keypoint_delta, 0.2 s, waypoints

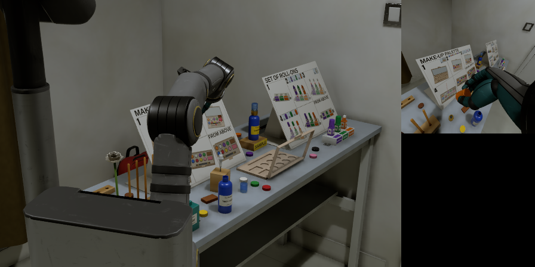R -18 428 1323, -51 82 24, 44 1 90, 14, tips 13 25 104, 18 51 105, 4 52 105. Base. Camera 739, 0 34 94, 100 0 0

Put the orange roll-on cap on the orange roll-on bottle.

R501500500506500512494500488t501511497i499493498m500495498 B522445547
